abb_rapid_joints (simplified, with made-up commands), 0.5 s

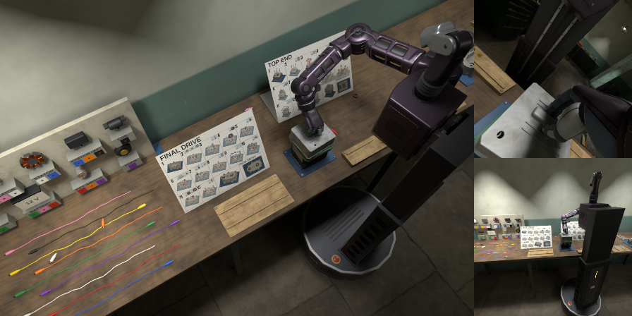R joints 86 -1 -108 89 125 -70 -95, 302 119 217, -1 1 -100, -99 13 1, 14, tips 12 25 104, 20 52 105, 5 52 106, -9 36 47, -18 35 43. Torso joints 799. Base. Camera -128 792 1407, 40 -27 -88, -64 -77 -5
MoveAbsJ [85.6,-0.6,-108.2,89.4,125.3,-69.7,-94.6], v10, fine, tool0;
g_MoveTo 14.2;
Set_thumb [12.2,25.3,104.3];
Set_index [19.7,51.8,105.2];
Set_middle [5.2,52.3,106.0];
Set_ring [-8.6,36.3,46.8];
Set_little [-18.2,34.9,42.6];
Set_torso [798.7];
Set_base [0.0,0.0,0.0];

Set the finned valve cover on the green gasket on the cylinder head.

MoveAbsJ [85.8,-0.6,-108.1,89.5,125.4,-69.7,-94.5], v10, fine, tool0;
g_MoveTo 3.3;
Set_thumb [12.7,31.0,103.9];
Set_index [19.7,47.5,104.6];
Set_middle [5.0,47.2,104.1];
Set_ring [-8.4,34.8,51.8];
Set_little [-18.0,33.9,47.0];
Set_base [0.0,0.2,0.0];
